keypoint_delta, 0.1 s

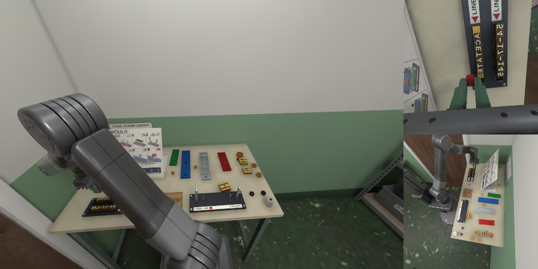R -495 595 419, 0 100 0, 4 0 -100, 12. Base. Camera 678, 0 56 83, 100 0 0

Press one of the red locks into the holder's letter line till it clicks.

R479511482498501487498501511 B500500500
